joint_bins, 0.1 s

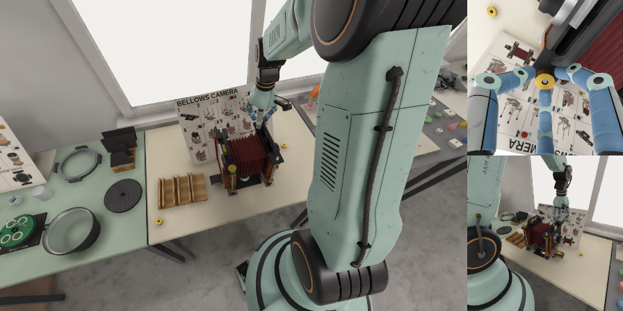R joints 18 19 107 2 49 -100, 441 -140 257, 1 -1 -100, 15 99 0, 30, tips 0 -23 147, 20 11 147, -20 12 146. Torso joints 310. Base. Camera 33 177 771, 50 -26 -83, -46 -89 0

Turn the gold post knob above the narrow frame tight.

128 128 128 128 128 121 41 128 132 128 124 127 128 131 126 127 128 128 128 128
